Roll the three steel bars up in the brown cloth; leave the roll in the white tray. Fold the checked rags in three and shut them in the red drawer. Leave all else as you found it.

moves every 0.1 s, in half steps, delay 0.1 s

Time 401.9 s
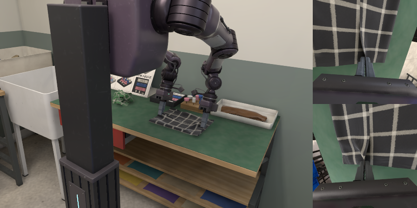C523 R559642523481594472551534579002e560535481 L508642556482594471449466421002e465532551

L496498497
hold
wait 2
R497496490
L496496497
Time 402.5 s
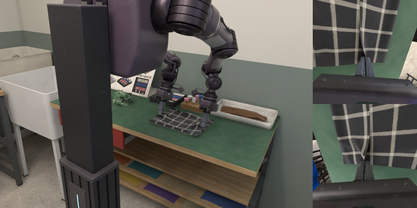C523 R559642523481594472551534579002e560535482 L508642556482594472449466421002e465532551

hold
hold
hold
R497496495500500500510 L496498497498500501510
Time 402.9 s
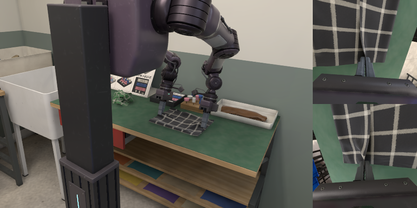C523 R559642522481594472551534579002e561535481 L507642556482594472449466421002e465532551

R497496495500500500505 L496498497498500501505
R498496496500500500511 L498498496500500500511
R498496496 L499496498
R499496498500500500512 L498494501500500500519
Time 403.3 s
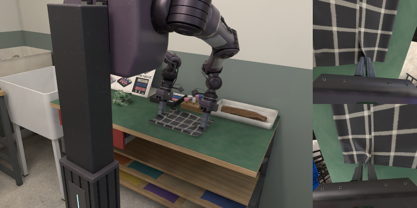C523 R559642523481594472551534579005e561535481 L508642556482594471449466421004e465532550

R502494499 L498494501
R504494503502500499523 L502496504502500499522
R507494510504500498500 L508496512505500497500
R512494516506500495500 L514494520509500496500
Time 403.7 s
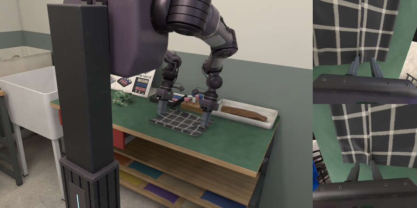C523 R561641524482594472551533579029e560535482 L508641558482594472449467421030e466532550

R519492529512500492500 L520492531512500492500
R524492539517500489500 L526492543515500490500
R531492549520500486500 L531492554521500488500
R534492555522500485500 L536492556522500485500
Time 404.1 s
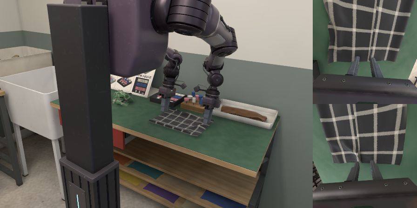C523 R565640532488598482553522582029e560533483 L514640566488598482447478418030e467530550

R531492554524500486500 L535492557522500485500
R525492546521500488500 L528494548521500488500
R520492531515500490500 L521494534515500490500
R509494518510500493500 L512494519510500493500
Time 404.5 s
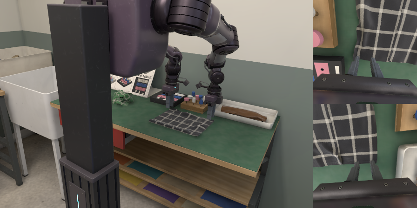C523 R572639544498600497554504584029e561532482 L521639578498600497446496416030e466529551

hold
hold
R497498495 L496498497
hold
hold
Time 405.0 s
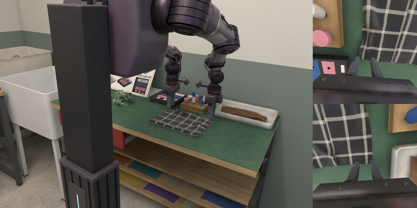C523 R573639546500600500554500584029e562532482 L522639580500600500446500416030e466529551

R505506502 L504506507
R511514508e427526534 L510512515
R507516505e425530528 L506516508
R502512499e443530515 L500518500
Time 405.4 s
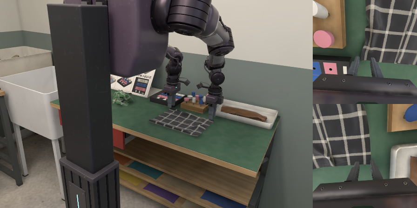C523 R575641548500600500554500584029e551536486 L524641583500600500446500416030e471532546

R496514493e461526506 L494518496
R496512491 L496512496
R498508492 L495510494
R497508490 L496506493
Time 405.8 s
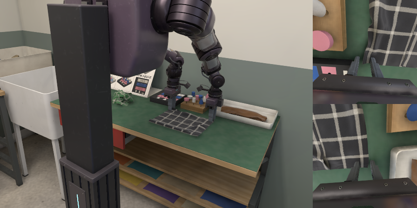C523 R575645549500600500554500584029e546539487 L524645583500600500446500416030e474535543

L495502494e506506490
L495502494
hold
hold
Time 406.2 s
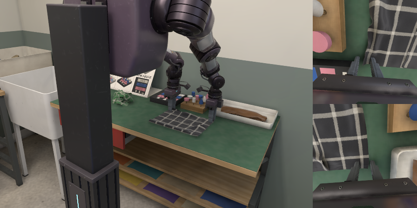C523 R575646549500600500554500584029e545540487 L524646583500600500446500416030e475536541

R497502490500500500495 L495502494500500500494
hold
hold
hold
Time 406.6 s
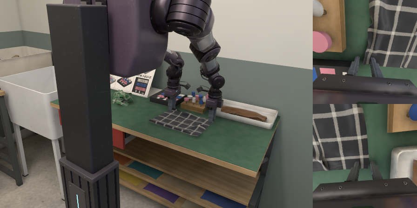C523 R575646549500600500554500584029e545540487 L524646583499600499446499416025e475537541

R499502494502500499496 L496502497502500499496
Re510496497 L496502496
R499502494500500500494 L496502496502500499495
R498502492e514494497 L496502496
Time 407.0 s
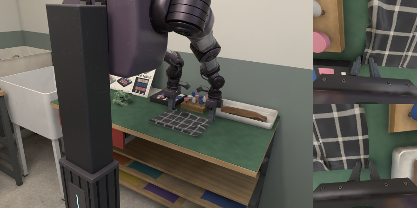C523 R575646548500600500554500584021e546540487 L524646583499600500445500416021e475536541

R495502489500500500496e518492496 L496502496502500499495
R494502487e513496496 L495502494
R495502485500500500496e509500496 L496502496501500497497
R493502486 L495502494
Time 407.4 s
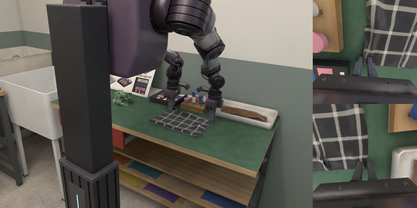C523 R575646549500600500554500584013e549537487 L524646582499600500445500416012e473535543

R493502486500502500497 L495502494500500500497
L492502493
R496502487 L491502491
L490502489
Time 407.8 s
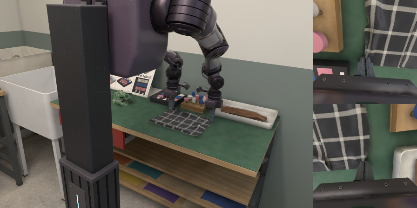C523 R574646548500600500555500584002e552536486 L524646582500600500445500416003e472535545

R495502485
R492502484 L489502487
R491502482 L489502487
L489502487
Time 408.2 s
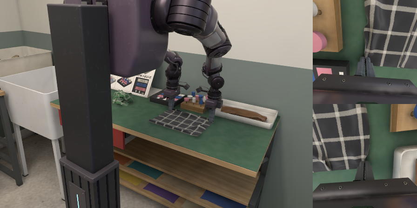C523 R574646547500600501555499584002e555535485 L523646581500600500445500416003e470534546

hold
hold
hold
R496498487 L493498490500500500500
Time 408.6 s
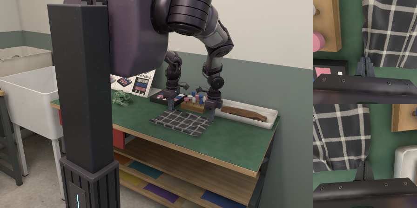C523 R574646547500600501555499584002e556535485 L523646581500600500445500416003e470533547

R495494485500498500500 L493494490502500499500
R496488487502500499500 L492486493504500498500
R497478490505500497500 L493478495505500497495
R496470491508500494500 L494472492507500496500
